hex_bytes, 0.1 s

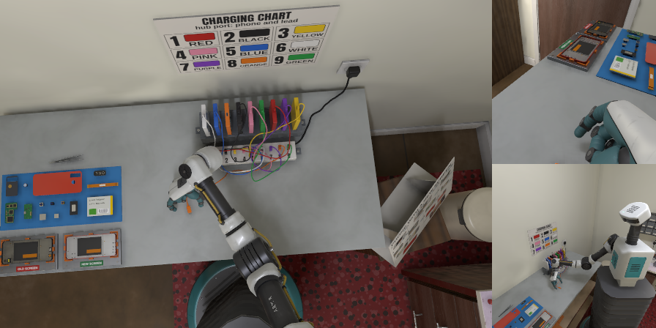R -206 1234 69, 9 87 -48, -98 0 -18, 49, tips 16 2 124, 15 89 123, 6 44 74, -10 41 66, -22 39 59. Base. Camera 2091, -1 99 17, 100 1 0

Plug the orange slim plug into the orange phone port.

800800800800800800A4D80084E7A280E7AA7A3800800800800800800800800800800800800
